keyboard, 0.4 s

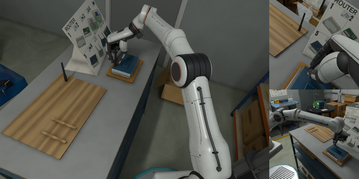R -40 635 774, -3 99 -15, -98 -1 17, 3, tips 21 47 177, 23 80 178, 9 64 99, -14 58 88, -30 58 79. Camera 726, 8 74 67, 99 -11 0

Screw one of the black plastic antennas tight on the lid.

> z2 thumb -10 0 0 index 10 0 0
